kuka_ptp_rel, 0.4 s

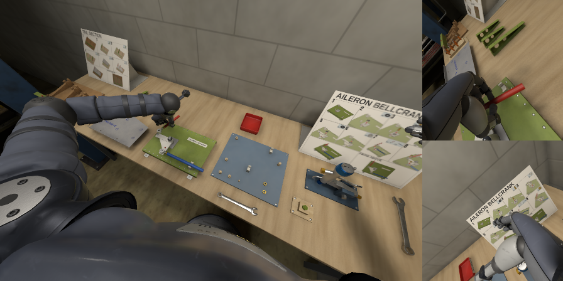R joints -10 58 44 131 -110 75 -81, 462 -384 359, 58 69 -43, 63 -72 -29, 96, tips 15 -12 123, 21 106 124, 4 106 125, -13 107 122, -28 104 102. L joints 69 58 -90 106 46 -94 123, 504 361 66, -2 -6 -100, -32 -94 6, 1, tips 18 -34 106, 19 -56 108, 6 -45 63, -10 -43 56, -22 -42 51. Torso joints 762. Base. Head 17 56. Camera 119 21 613, 54 16 -83, 29 -96 0

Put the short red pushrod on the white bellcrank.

L: PTP_REL {A1 -1.69, A2 -0.54, A3 1.80, A4 -6.03, A5 2.69, A6 -1.29, A7 4.89}
L: GRIP(0.0)
